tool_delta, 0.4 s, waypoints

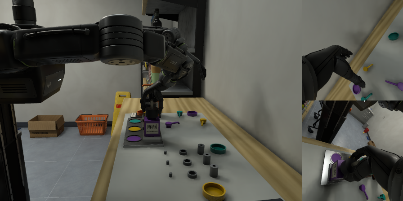R 5 221 755, 0 100 0, -86 0 51, 49, tips 12 8 104, 20 70 105, 5 70 105, -8 34 55, -18 32 50. L 179 125 936, 1 100 0, -96 1 29, 81, tips 13 10 103, 18 -89 104, 3 -90 105, -11 -90 102, -24 -88 86. Base. Camera 1217, 0 24 97, 100 0 0

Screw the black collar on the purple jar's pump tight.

R500500500500500501479t500505500i500495500m500497501r500500499l500500499 L500500500 B500500500
